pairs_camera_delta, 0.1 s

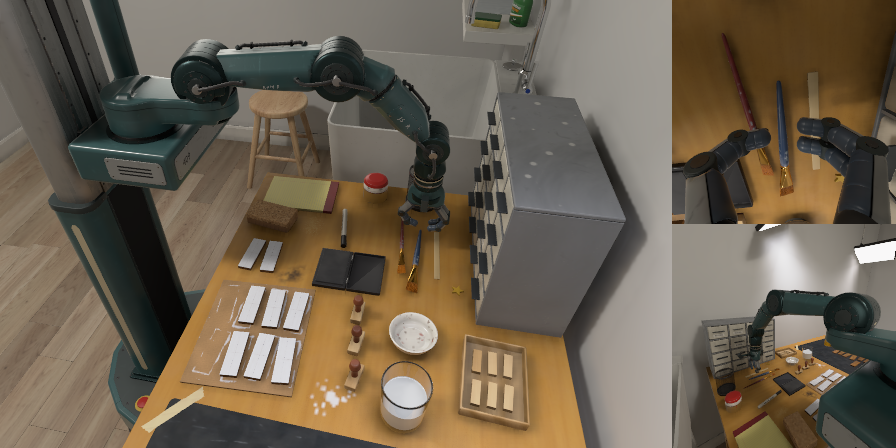R 196 6 1044, 5 71 70, 97 14 -20, 21, tips 0 -18 108, 10 17 109, -10 17 109. Camera 746, 0 -75 -66

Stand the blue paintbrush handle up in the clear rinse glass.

position x=-6 y=+24 z=-8 rotation rx=-1.1 ry=-3.1 rz=+3.1 thumb thumb_x=+0 thumb_y=+0 thumb_z=+0 index index_x=+0 index_y=+0 index_z=+0 middle middle_x=+0 middle_y=+0 middle_z=+0
